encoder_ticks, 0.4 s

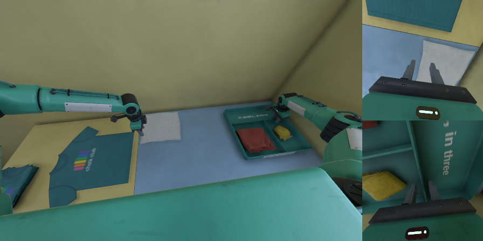R joints 58 59 -80 42 77 -61 77, 579 -769 35, 1 -26 -97, 100 1 0, 32. L joints 97 35 -120 108 87 -63 -17, 530 156 152, 0 0 -100, 100 0 0, 40. Torso joints 702. Base. Head -8 52. Camera 130 -12 725, 61 -8 -79, -14 -99 0
2711,2721,1132,2524,2924,1349,2926,32,3148,2446,678,3278,3033,1333,1851,40,702,0,0,2048,1958,2639

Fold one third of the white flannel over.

2738,2767,1138,2611,2903,1304,2940,37,3145,2446,677,3277,3030,1336,1852,40,702,0,0,2048,1958,2639
